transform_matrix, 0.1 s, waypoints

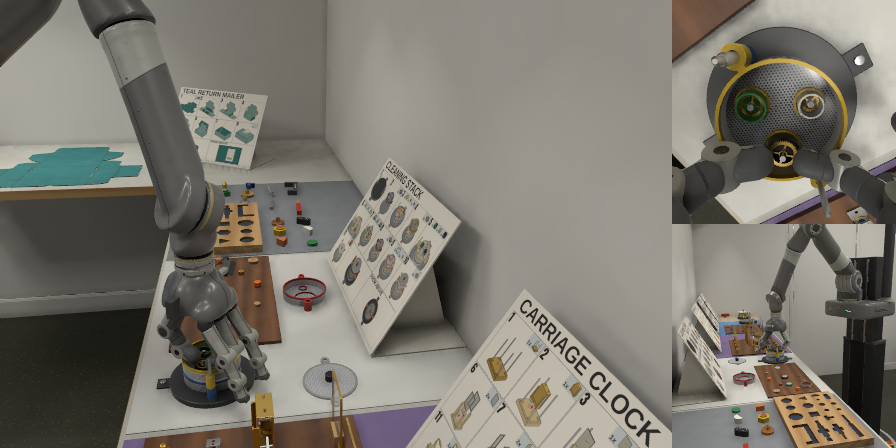R 431 -168 53, 0 0 -100, 52 -86 0, 14, tips 0 -20 158, 30 95 177, 0 17 160, -30 96 176. Base. Camera 188 -901 613, 52 76 -38, 83 -56 2
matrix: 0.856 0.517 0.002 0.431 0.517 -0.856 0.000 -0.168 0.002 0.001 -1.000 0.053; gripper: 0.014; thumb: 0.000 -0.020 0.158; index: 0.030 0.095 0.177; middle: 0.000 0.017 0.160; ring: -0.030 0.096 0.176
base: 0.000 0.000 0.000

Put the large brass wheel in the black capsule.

matrix: 0.856 0.518 0.003 0.431 0.518 -0.856 0.000 -0.167 0.003 0.002 -1.000 0.053; gripper: 0.011; thumb: 0.000 -0.021 0.158; middle: 0.000 0.016 0.160
base: 0.000 0.000 0.001
